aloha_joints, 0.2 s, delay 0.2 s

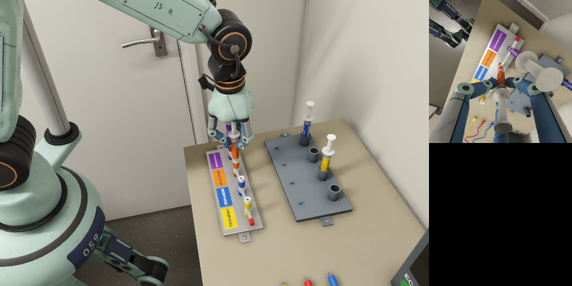R joints -28 13 109 -5 50 7, 382 208 135, 1 1 -100, 91 41 1, 16, tips 0 -15 146, 15 9 146, -14 8 146. Torso joints 255. Base. Camera 517 -303 650, -24 67 -70, 96 25 -9
[-0.491, 0.222, 1.899, -0.087, 0.872, 0.118, 0.11, 0.000, -0.015, 0.146, 0.015, 0.009, 0.146, -0.014, 0.008, 0.146, 0.255, 0.000, 0.000, 0.000]

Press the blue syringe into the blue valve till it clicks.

[-0.499, 0.161, 1.836, -0.081, 0.996, 0.115, 0.26, 0.000, -0.027, 0.146, 0.023, 0.013, 0.147, -0.022, 0.013, 0.147, 0.255, 0.000, 0.000, 0.000]
